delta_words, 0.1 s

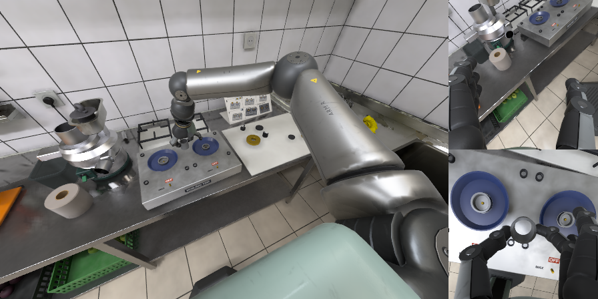R -183 460 505, -22 93 30, 75 -3 66, 31, tips 0 -25 144, 23 78 145, 0 24 146, -23 77 145. L -527 315 -65, 13 51 85, 90 30 -32, 126, tips 0 76 145, 23 -74 147, 0 -74 147, -23 -74 147. Base. Head -24 45. Camera 1474, 0 71 71, 100 0 0

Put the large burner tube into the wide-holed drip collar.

R left 53 up 1 near 10 ccw 7 close 15t500531486i500500500m500454473r500500500 L right 0 tipaway 0 B500500500
